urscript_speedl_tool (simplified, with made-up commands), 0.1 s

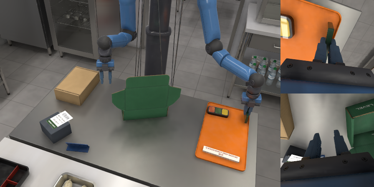R -165 960 1202, 2 96 -26, 100 0 5, 34. L 628 1048 1066, 7 100 -2, 97 -7 -25, 11. Base. Camera 1111, 2 66 75, 100 -3 0

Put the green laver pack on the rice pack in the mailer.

right: speedl(in_tool([0.000, 0.000, 0.000, 0.00, 0.00, 0.00]), a=5)
right: rq_move(162)
left: speedl(in_tool([-0.089, -0.070, -0.016, -0.73, 0.01, 0.00]), a=5)
left: rq_move(229)
set_base([0.000, 0.000, 0.00])
